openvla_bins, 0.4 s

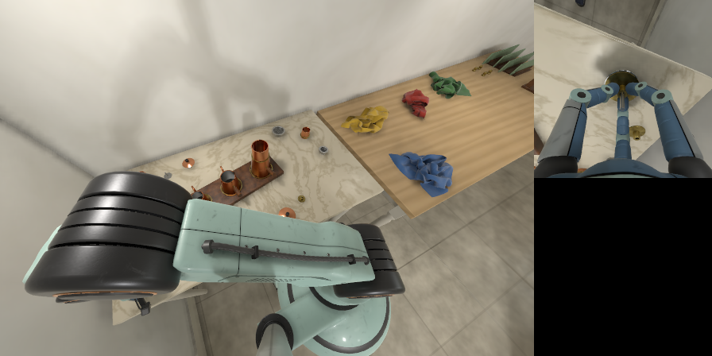R -373 342 587, 1 52 86, -96 23 -13, 11, tips 0 -15 147, 12 6 147, -11 6 147. Base. Camera 701, 0 -51 -86

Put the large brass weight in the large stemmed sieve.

128 128 128 128 128 128 38 128 124 129 133 131 129 123 131 129 128 128 128
